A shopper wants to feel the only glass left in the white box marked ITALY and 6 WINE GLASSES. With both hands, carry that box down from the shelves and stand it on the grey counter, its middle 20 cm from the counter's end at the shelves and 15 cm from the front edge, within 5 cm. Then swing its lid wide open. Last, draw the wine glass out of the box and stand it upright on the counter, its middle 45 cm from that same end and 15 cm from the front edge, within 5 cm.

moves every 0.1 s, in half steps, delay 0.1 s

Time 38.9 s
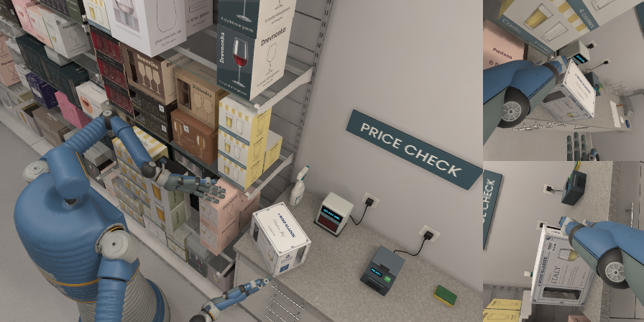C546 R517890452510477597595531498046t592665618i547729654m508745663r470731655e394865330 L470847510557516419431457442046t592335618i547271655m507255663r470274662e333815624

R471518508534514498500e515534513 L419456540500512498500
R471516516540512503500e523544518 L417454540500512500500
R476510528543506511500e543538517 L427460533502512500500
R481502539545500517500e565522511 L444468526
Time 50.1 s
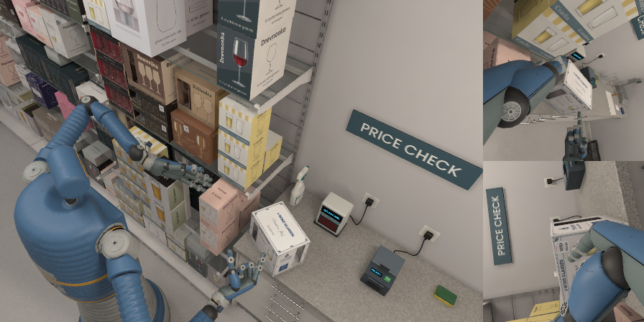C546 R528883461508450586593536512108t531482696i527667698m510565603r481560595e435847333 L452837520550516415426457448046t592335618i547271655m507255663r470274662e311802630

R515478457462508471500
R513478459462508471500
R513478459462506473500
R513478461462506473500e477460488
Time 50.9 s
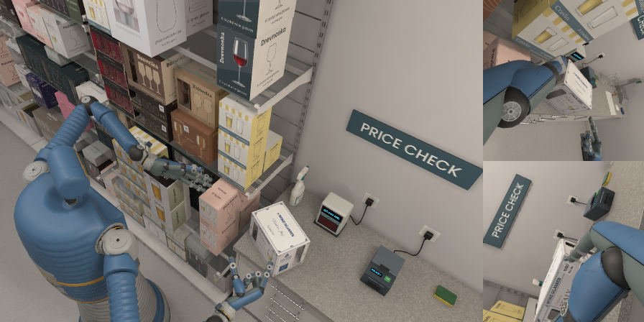C546 R533880449505489599600509496108t531482696i527667698m510565603r481560595e424834327 L452837520550516415426457448046t592335618i547271655m507255663r470274662e311802630

R517488493481502487500
R524490502481502489500
R531490510481502489500
R541490519479502488500
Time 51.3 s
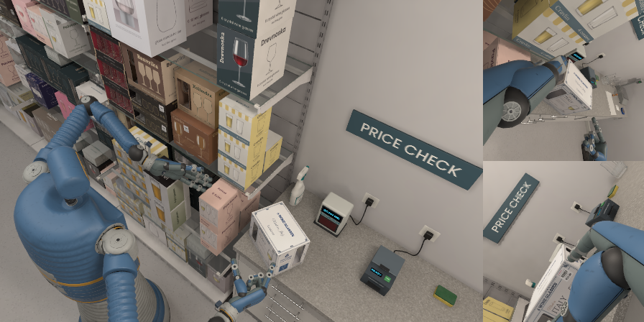C546 R536879448505500600600501495108t531482696i527667698m510565603r481560595e425832327 L452837520550516415426457448046t592335618i547271655m507255663r470274662e311802630

R550490526475502486500
R558490532473502486500
R554490530477502488500
R542490523481502491500
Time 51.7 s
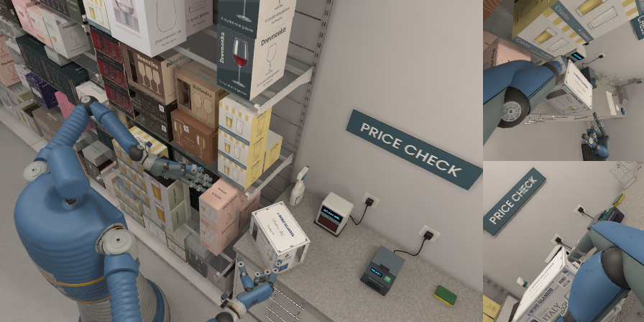C546 R545879453506513599600493495108t531482696i527667698m510565603r481560595e431832329 L452837520550516415426457448046t592335618i547271655m507255663r470274662e311802630

R525492512488502493500
hold
hold
hold
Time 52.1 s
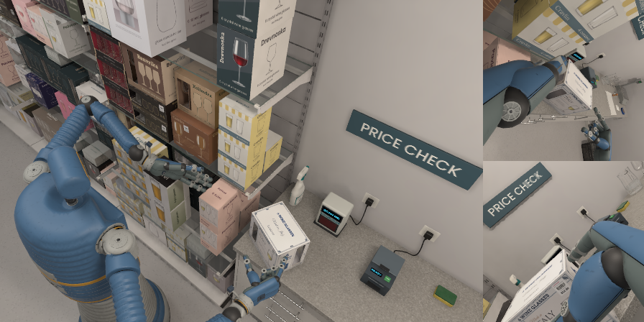C546 R550879455506520598599489496108t531482696i527667698m510565603r481560595e433833330 L452837520550516415426457448046t592335618i547271655m507255663r470274662e311802630

hold
hold
hold
R482496495504500502500e502492500
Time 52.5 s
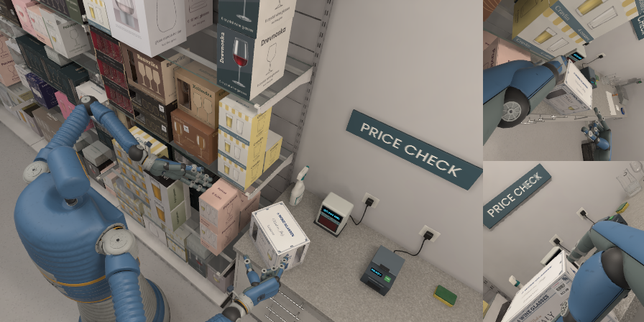C546 R550879455507519598599489495108t531482696i527667698m510565603r481560595e433834330 L452837520550516415426457448046t592335618i547271655m507255663r470274662e311802630

R469498490510500505500
R447500480519500509500
R434502475525500512500
R432500473527500514500
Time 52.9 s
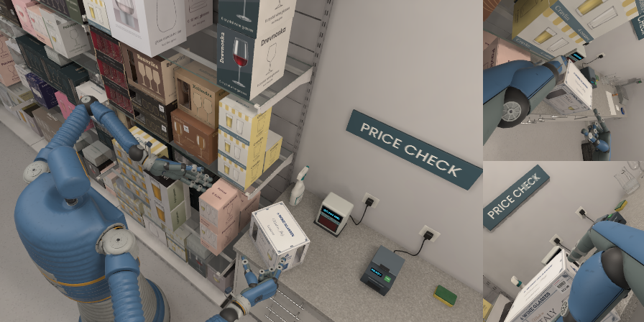C546 R545879453507513599600493494108t531482696i527667698m510565603r481560595e428834328 L452837520550516415426457448046t592335618i547271655m507255663r470274662e311802630

R435500477527500512500
R449502484525498512500
R458502493523496512500
R470502502521496512500e514496503
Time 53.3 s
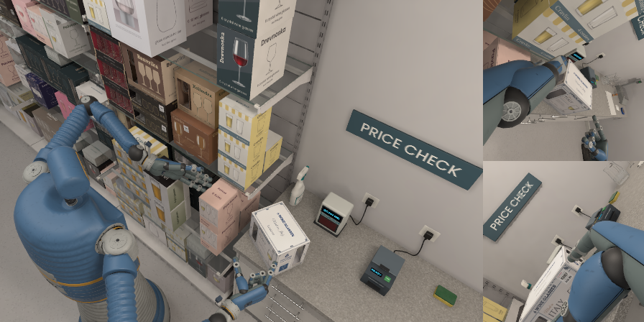C546 R535879449508499600600501492108t531482696i527667698m510565603r481560595e421836327 L452837520550516415426457448046t592335618i547271655m507255663r470274662e311802630

R477504508519496511500
R483504515521496514500
R486508521523494516500
R486510527529494518500
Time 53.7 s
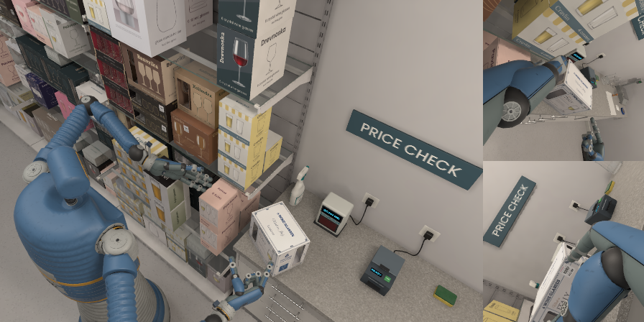C546 R532880451506488599599509495108t531482696i527667698m510565603r481560595e424837327 L452837520550516415426457448046t592335618i547271655m507255663r470274662e311802630

R484512533534494523500
R481512537538494525500
R481512541540494527500
R481512541540492527500
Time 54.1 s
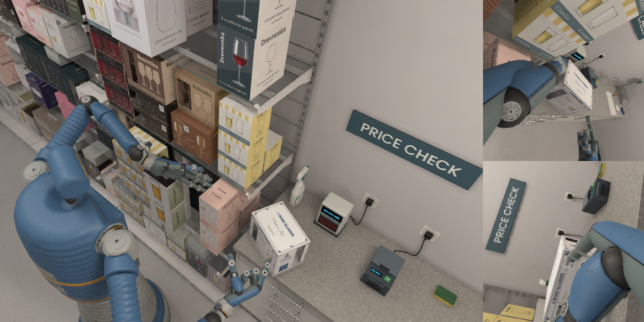C546 R530881456506469595598521501108t531482696i527667698m510565603r481560595e429844330 L452837520550516415426457448046t592335618i547271655m507255663r470274662e311802630

R479512541540492527500e550540526
R479512541538492527500e550538528
R479512543538492527500
R479512543538494527500
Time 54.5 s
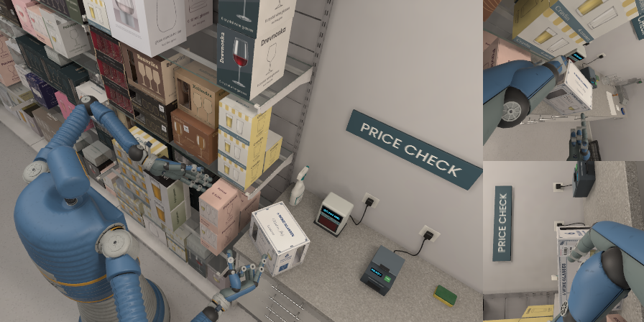C546 R527882462509448585593535511108t531482696i527667698m510565603r481560595e436851334 L452837520550516415426457448046t592335618i547271655m507255663r470274662e311802630

R479512543538494527500
R479512543538492527500
R477510542538492527500
R479510545538492527500
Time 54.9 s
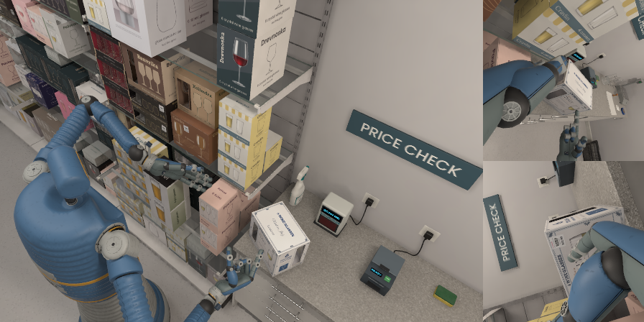C546 R525884468516432571587544523108t531482696i527667698m510565603r481560595e440862339 L452837520550516415426457448046t592335618i547271655m507255663r470274662e311801630

R477508544538492527500
R477508544538492527500
R477508544538492527500
R477508544536492527500
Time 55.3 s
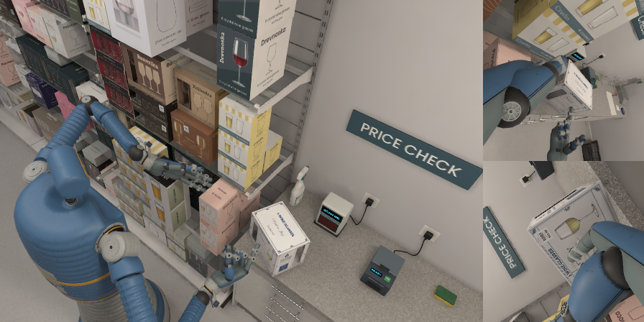C546 R522885474525420554579549538108t531482696i527667698m510565603r481560595e441875345 L452837520550516415426457448046t592335618i547271655m507255663r470274662e311801630

R477508544536492527500
R477506542536492527500
R477506542536492527500
R479504541534492523500
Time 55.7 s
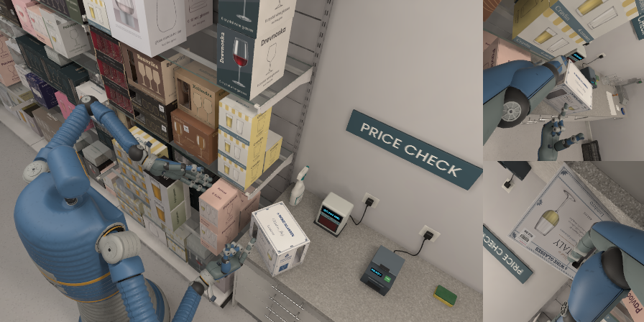C546 R520887481536414536570550552108t531482696i527667698m510565603r481560595e438889352 L452837520550516415426457448046t592335618i547271655m507255663r470274662e311801630

R481502537529492520500
R486502531523494516500
R492500526517494513500
R504498526513496509500
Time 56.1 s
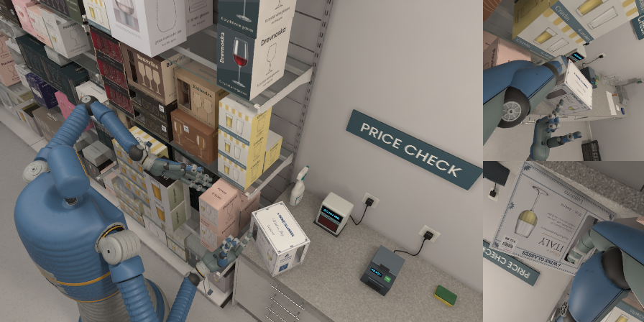C546 R518888486545413521562547562108t531482696i527667698m510565603r481560595e435898359 L452837520550516415426457448046t592335618i547271655m507255663r470274662e311801630

R518496533510496507500
R533496538506498502500
R545494543504498500500
R553492544
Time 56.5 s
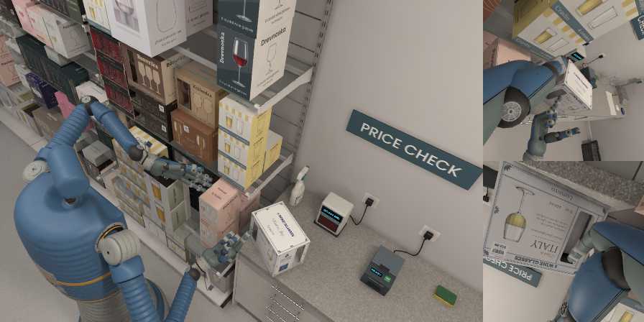C546 R521888491547413516560545566108t531482696i527667698m510565603r481560595e436904365 L452837520550516415426457448046t592335618i547271655m507255663r470274662e312802630

R555492544500498498500e543518547
R547488539
R538484531
R526476524
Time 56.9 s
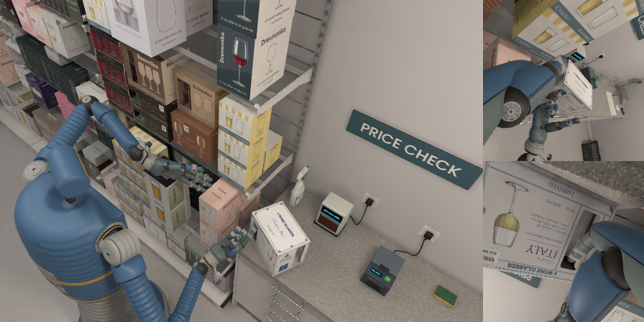C546 R530887498545412515561543567108t531482696i527667698m510565603r481560595e442907373 L452837520550516415426457448046t592335618i547271655m507255663r470274662e312802630

R519470517
R511462513
R507452509498500500500
R506442506
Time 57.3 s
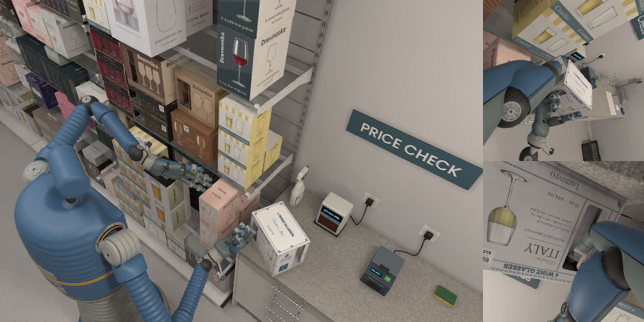C546 R534883501546412515560543567108t531482696i527667698m510565603r481560595e444907374 L452837520550516415426457448046t592335618i547271655m507255663r470274662e311802630

R504434504
R504436504
R502442504
R500460502
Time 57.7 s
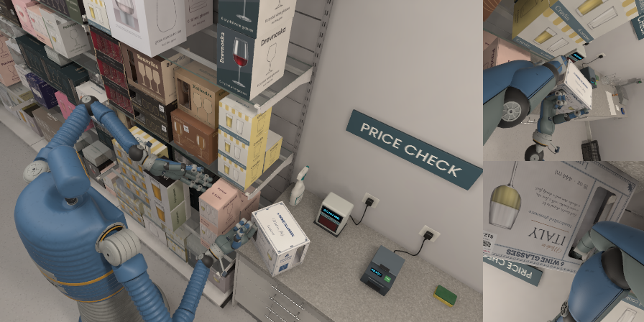C546 R535873502546413516560544567108t531482696i527667697m510565603r481560595e445905373 L452837520550516415426457448046t592335618i547271655m507255663r470274662e311802630

R498474502
hold
hold
hold
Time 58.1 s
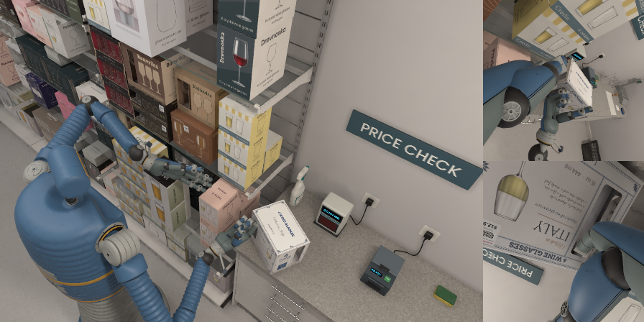C546 R535870503546413516560544566108t531482696i527668697m510565603r481560595e446905373 L452837520550516415426457448046t592335618i547271655m507255663r470274662e311802630

hold
R496502498502498498500
R496512498502498496500
R496522498504500494500
R496526498505500492500
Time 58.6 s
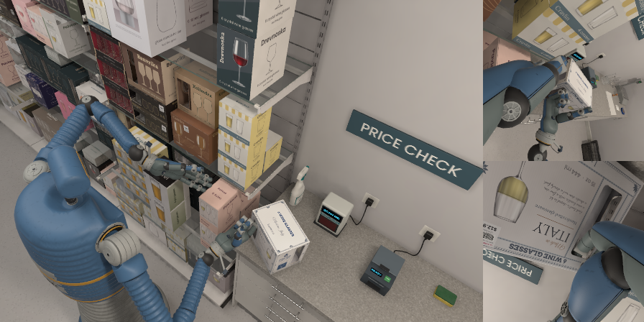C546 R535872502545412516560543567108t531482696i527668697m510565603r481560595e446905373 L452837520550516415426457448046t592335618i547271655m507255663r470274662e311802630

R496526496507502492500
R494522496507500490500
R492520495509502489500
R490518495513502487500
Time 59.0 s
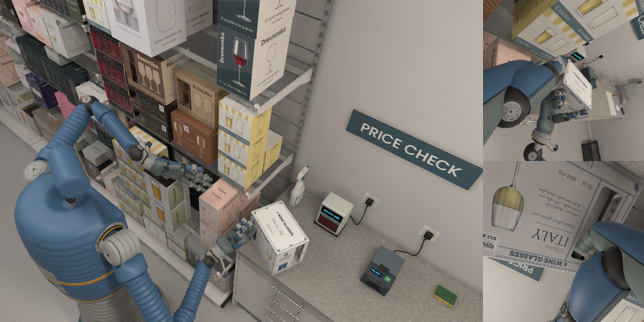C546 R534876502540409512563537569108t531482696i527667697m510565603r481560595e446907376 L452837520550516415426457448046t592335618i547271655m507255663r470274662e312802630

R490522495515502487500
R488522495515500485500
R488518495513500485500
R490514495511500487500
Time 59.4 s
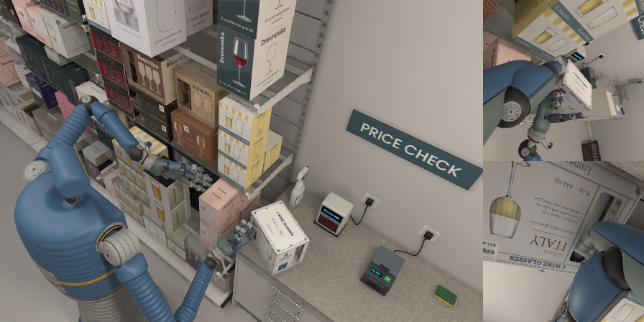C546 R533880500533406504566526571108t531482696i527667698m510565603r481560595e446911382 L452837520550516415426457448046t592335618i547271655m507255663r470274662e312801630

R492508497509500493500
hold
hold
hold
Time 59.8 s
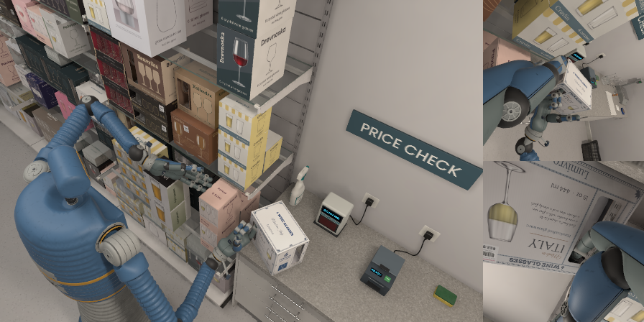C546 R532881500530404500566521572108t531482696i527667698m510565603r481560595e446912384 L452837520550516415426457448046t592335618i547271655m507255663r470274662e312802630

hold
R490498495502500498500
R485500491504500496500
R483498489504500496500
R485494489504500496500
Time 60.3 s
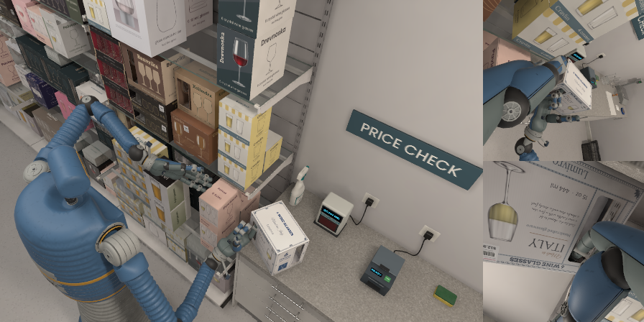C546 R531882499529404499566519572108t531482696i527667698m510565603r481560595e446913384 L452837520550516415426457448046t592335618i547271655m507255663r470274662e311802630

R491484491
R492478495
R496468498
R496466500
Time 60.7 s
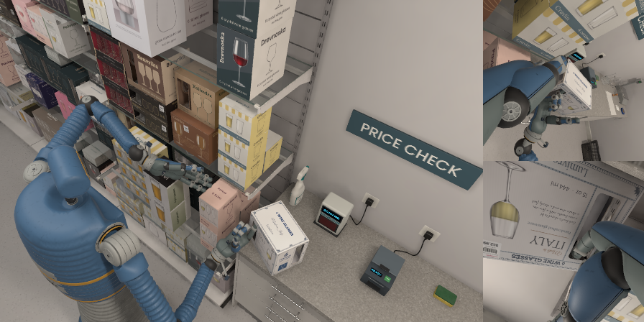C546 R530880498528404498566518573108t531482696i527667697m510565603r481560595e445912383 L452837520550516415426457448046t592335618i547271655m507255663r470274662e311802630

R496472500
hold
R496490500
hold
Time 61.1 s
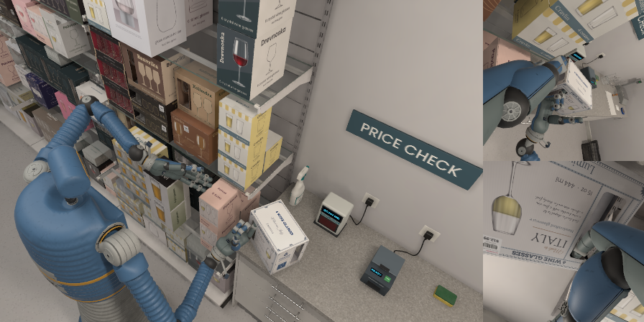C546 R529877498528404498567518572108t531482696i527667697m510565603r481560595e445912383 L452837520550516415426457448046t592335618i547271655m507255663r470274662e311802630

hold
L510502495500502502500
L527510490
L554520480502506506500
L574530473503506508500
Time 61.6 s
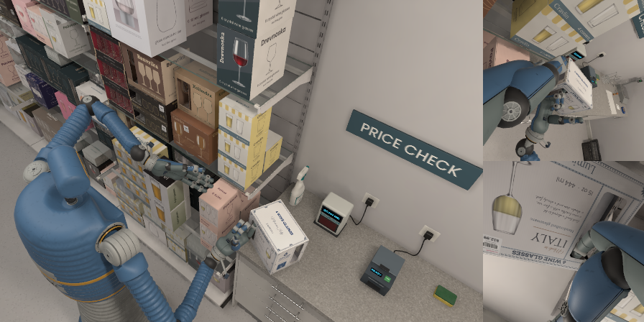C546 R529877498528404498567518572108t531482696i527667697m510565603r481560595e446912383 L456839519548517414426456450046t592335618i547271655m507255663r470274662e316800628

L596536469505508512500
L609542464507506513500
L617546460507506515500
L617548460507504515500e631406373
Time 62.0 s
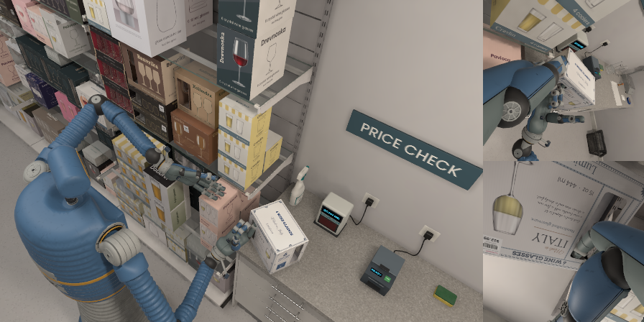C546 R530877498528404498567518572108t531482696i527667697m510565603r481560595e445912383 L473847513541521411425451454046t592335618i547271655m507255663r470274662e333789616

L609544464507504513500e623398354
L596538469509500511500e614394334
L586536474509498509500e604418335
L582538478510496507500e594458356
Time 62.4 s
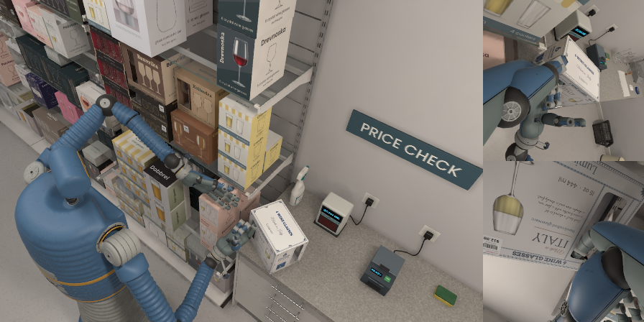C546 R530877498528404498567518572108t531482696i527667697m510565603r481560595e445912383 L490855507534524409426447458046t592335618i547271655m507255663r470274662e352770590

L576544481e584502394
R496494502500500498500 L565548485
L551542486
R496494500 L537532487
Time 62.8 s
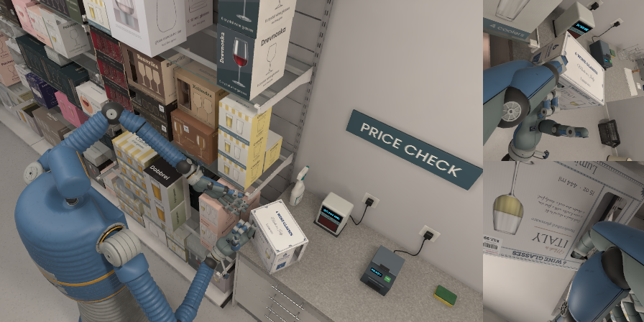C546 R530877498528404498567518572108t531482696i527667697m510565603r481560595e445912383 L501863505533527410427447457046t592335618i547271655m507255663r470274662e364771576

L523520488
L515510487
L509504485
L507502480
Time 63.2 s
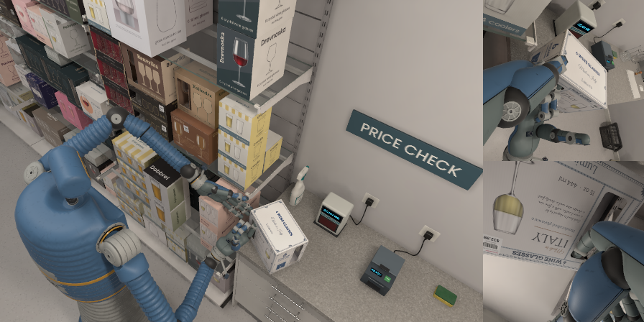C546 R529877498528404498567518572108t531482696i527667697m510565603r481560595e445912383 L506866503535528411428447455046t592335618i547271655m507255663r470274662e367775575

L505504480
L503506482i500498498
L501510488i500498498
L499516492i500499498
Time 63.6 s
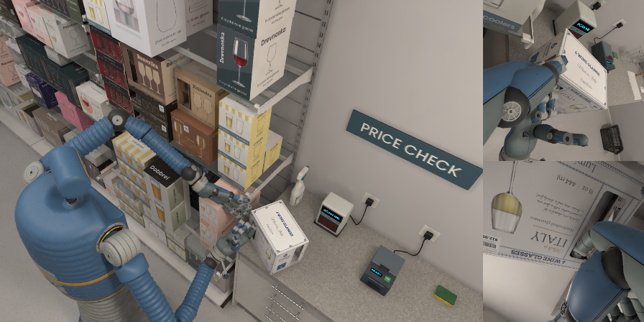C546 R529877498528404498567518572108t531482696i527667697m510565603r481560595e445912383 L507867500536529411429447454047t592335618i547269652m507255663r470274662e368777575

L496518494i500501501
L494520494i500502501m501500500
L496514496i501498496
Li501499497
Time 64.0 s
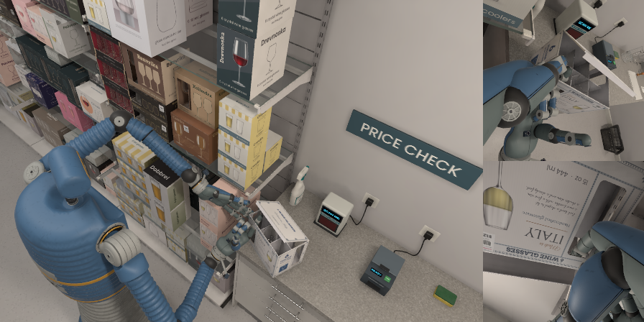C546 R529877498528404498567517572108t531482696i527667698m510565603r481560595e446912383 L507870500536529411429447454045t592335618i547273658m508255663r470274662e369781577

hold
L494500498i501497495
Li501497494
hold
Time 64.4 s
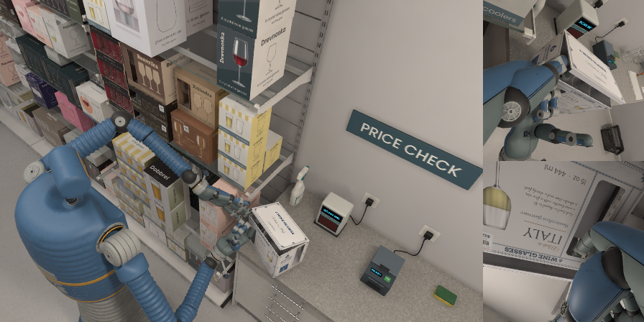C546 R529877498528404497567517572108t531482696i527667698m510565603r481560595e446912383 L507871499536528411429447454045t592335618i547273657m508255663r470274662e369782578

Li500495492
Li500499499
hold
R498496498498498502500 L488492505
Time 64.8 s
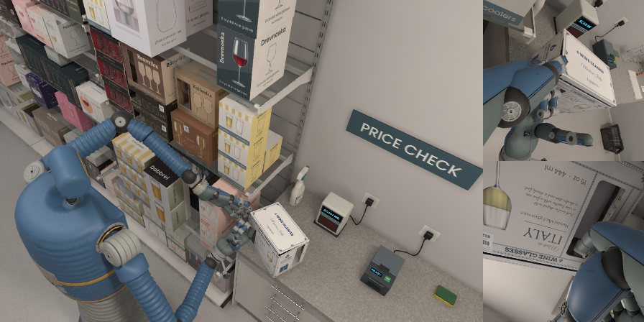C546 R529877498528404497567517572108t531482696i527667698m510565603r481560595e446912383 L507871499536528411428447454046t592335618i547270653m508255663r470274662e369782577

R500498496494496506500 L479486513
R503500492489492509500 L471478520
R505502490485490511500 L466476522
R503504488485490511500 L467474518
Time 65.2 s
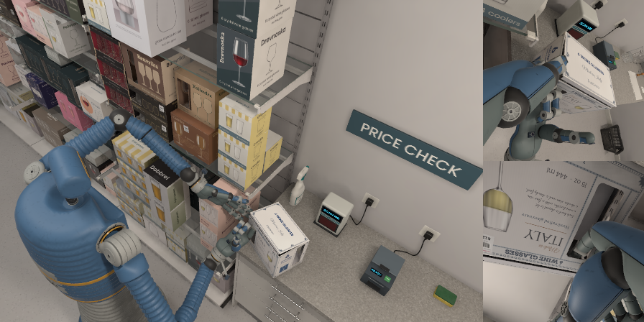C546 R530877497532405503563524574108t531482696i527667698m510565603r481560595e446908378 L504868502536528411429447454046t592335618i547271654m508255663r470274662e366780581

R503510490485490513500 L469470514
R501518492487492511500 L465462510
R496526494487496511500 L459450509
R494532496489498511500 L447438512
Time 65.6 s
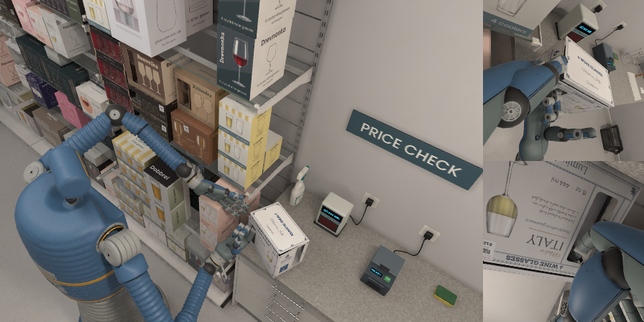C546 R532881496538408513558534574108t531482696i527667698m510565603r481560595e447902370 L500863505537528411429447454046t592335618i547271654m508255663r470274662e361775584

R490534493489500511500e497488484 L435428515498502498500
R487528491491500509500 L422428519498500496500
R479524486491500507500 L414434522496498494500
R475516480494500506500 L404442525497498492500
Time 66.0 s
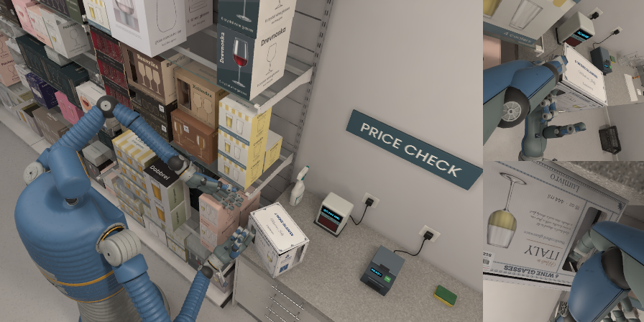C546 R530886495543412518555542572108t531482696i527667698m510565603r481560595e446899367 L489851508539528412429449452046t592335618i547271654m508255663r470274662e349770594

R472508476 L394448528493496487500e408588632
R466500468500500502500 L384450530493496485500e401598625
R455498459500500502500 L376450529491496483500
R447498450500502502500 L377450531491496483500
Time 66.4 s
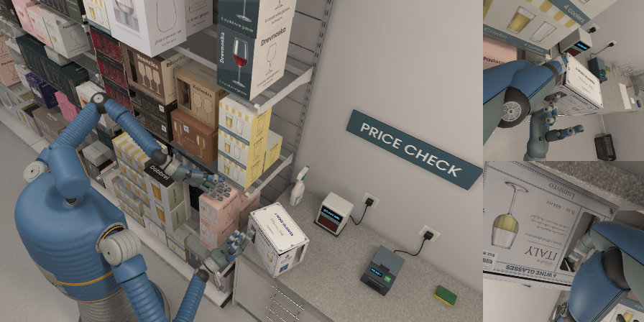C546 R526888491545413521554545571108t531482696i527667698m510565603r481560595e443895361 L472842514546524415429453448046t592335618i547271654m508255663r470274662e332787616

R445496450500502502500 L384454530491498485500
R453496453498502498500 L402462525491500487500
R465496455494502494500 L424470519493502491500
R481496463491504489500 L449482510494502496500
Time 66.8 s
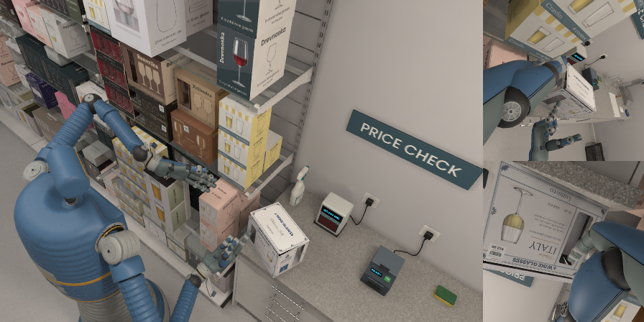C546 R518888483546414523553548570108t531482696i527667698m510565603r481560595e440888353 L456835519551518416427457446046t592335618i547271654m508255663r470274662e316796627

R492494469489504487500
R502492472485504485500
R508490472481504481500 L494496500
R514490467474506476500
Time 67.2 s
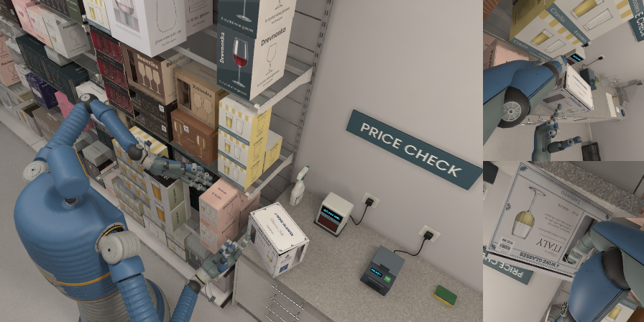C546 R518888479540414530558550565108t531482696i527667698m510565603r481560595e441882349 L453834519551516416427457447046t592335618i547271654m508255663r470274662e313797628

R517488461470506474500
R519488459466508471500
R519486457464508471500
R521486457464508469500
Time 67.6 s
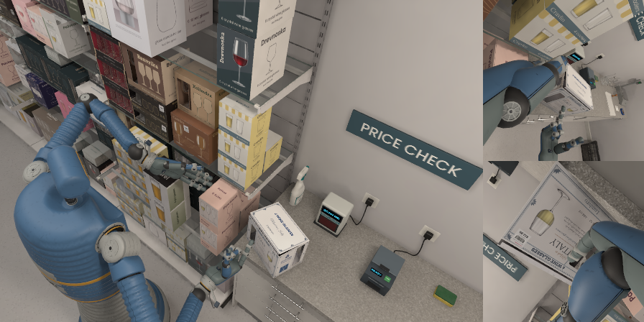C546 R520886473528416546567552553108t531482696i527667698m510565603r481560595e444870344 L453834519550516415426457448046t592335618i547271654m508255663r470274662e312797628

R521484457464508469500e517432481
R521484457464508469500
R519482457466508470500
R519482455466508470500
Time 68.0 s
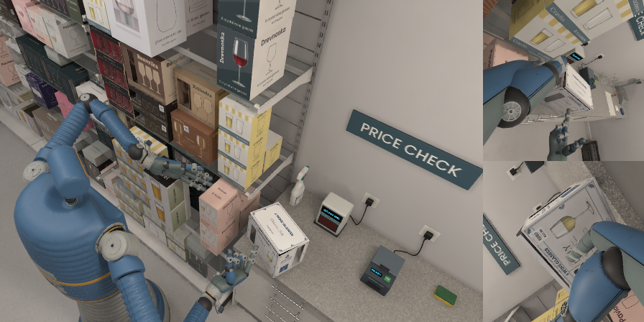C546 R523885468516425564577550539108t531482696i527667698m510565603r481560595e446857340 L453834519550516415426457448046t592335618i547271654m508255663r470274662e312797628

R519482455466508470500
R519482457464508469500
R519480457464508469500
R519480457464508469500
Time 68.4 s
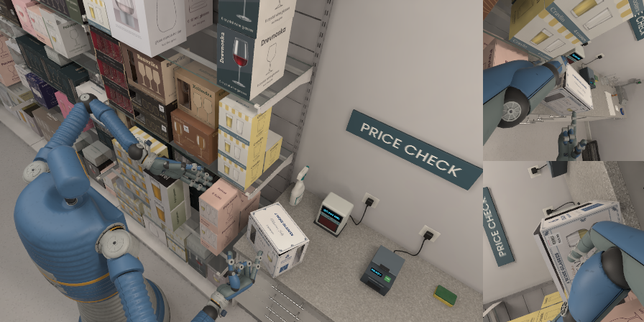C546 R526884462507438578586543527108t531482696i527667698m510565603r481560595e442848336 L453834519550516415426457448046t592335618i547271654m508255663r470274662e312797628

R517480457466506470500
R517480459466506470500
R517480459464506469500
R517480459464508469500
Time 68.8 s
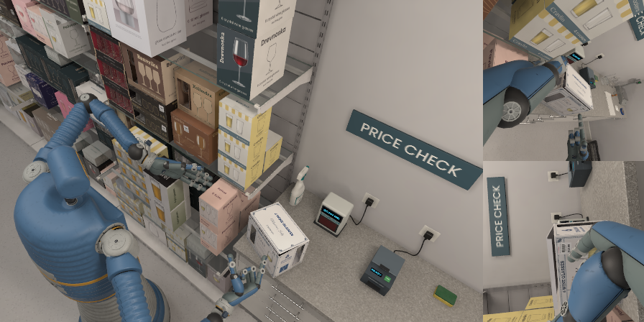C546 R529882456500455590593532516108t531482696i527667698m510565603r481560595e437841332 L453834519550516415426457448046t592335618i547271654m508255663r470274662e312797628

R517478461464508469500
R517478461464508469500
R515478463464506469500e483464491
R513480465468506474500
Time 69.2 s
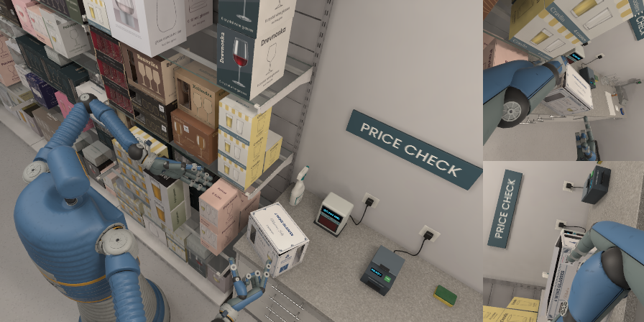C546 R533881450497476597598518507108t531482696i527667698m510565603r481560595e432834330 L453834519550516415426457448046t592335618i547271654m508255663r470274662e312797628

R510482469472506476500
R510484477477506480500
R511486483479504482500
R515488493483502485500
